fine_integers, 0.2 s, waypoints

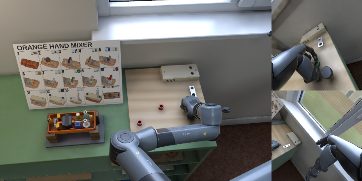R 421 -331 405, 0 0 -100, 100 0 0, 96, tips 17 -13 122, 29 106 123, 6 107 125, -18 107 121. L 472 -90 9, 3 -1 -100, -100 3 -3, 7, tips 18 -30 107, 25 -63 107, 6 -44 70, -13 -40 62. Camera 104 381 1011, 48 -24 -84, -41 -91 4
42075,-33114,40480,-22250,-22141,-19,9600,1686,-1274,12192,2906,10600,12348,560,10702,12461,-1797,10681,12107,47213,-8983,911,-21748,22450,-424,663,1791,-3026,10652,2545,-6287,10728,560,-4391,6994,-1321,-4028,6207

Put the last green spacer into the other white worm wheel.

42083,-33121,40446,-22209,-22214,3,9600,1682,-1267,12195,2905,10593,12350,560,10697,12462,-1797,10676,12109,47209,-8929,961,-21902,22418,-387,474,1784,-3178,10600,2546,-6189,10814,560,-4390,6698,-1319,-4027,5963
